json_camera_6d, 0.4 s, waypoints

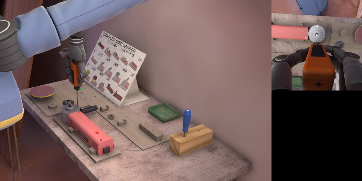R -269 -49 1899, -4 89 44, -57 -39 72, 35, tips 0 -29 175, 15 29 178, -15 29 178. Base. Camera 1026, 5 -89 -45
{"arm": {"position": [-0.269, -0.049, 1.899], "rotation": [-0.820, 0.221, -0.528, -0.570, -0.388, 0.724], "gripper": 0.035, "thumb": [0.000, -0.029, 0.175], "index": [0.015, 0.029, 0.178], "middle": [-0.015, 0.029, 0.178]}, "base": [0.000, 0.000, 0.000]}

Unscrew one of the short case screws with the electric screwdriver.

{"arm": {"position": [-0.270, -0.066, 1.889], "rotation": [-0.820, 0.220, -0.529, -0.571, -0.388, 0.724], "gripper": 0.021, "thumb": [0.000, 0.000, 0.164], "index": [0.015, 0.004, 0.169], "middle": [-0.015, 0.004, 0.169]}, "base": [0.000, 0.000, -0.001]}
